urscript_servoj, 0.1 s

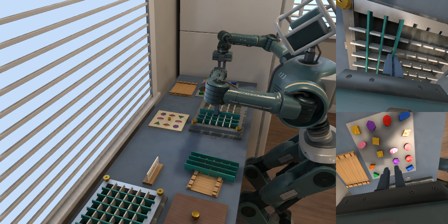R joints 94 70 -82 102 -86 101 -57, 432 -369 140, 0 0 -100, -100 0 0, 14. L joints 98 12 -100 100 96 -81 87, 391 -18 62, -1 0 -100, 1 -100 0, 3. Torso joints 284. Base. Camera 212 1241 799, 28 -81 -51, -95 -32 -1
servoj([1.6331, 1.2186, -1.4294, 1.7877, -1.5015, 1.7627, -0.9909]) # right
rq_move(222) # right
servoj([1.7040, 0.2171, -1.7437, 1.7490, 1.6813, -1.4088, 1.5173]) # left
rq_move(248) # left
set_torso([0.284])
set_base([0.000, 0.000, 0.0000])

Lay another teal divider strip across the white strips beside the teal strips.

servoj([1.6955, 0.2167, -1.7501, 1.7502, 1.6699, -1.4011, 1.5205]) # left
rq_move(255) # left
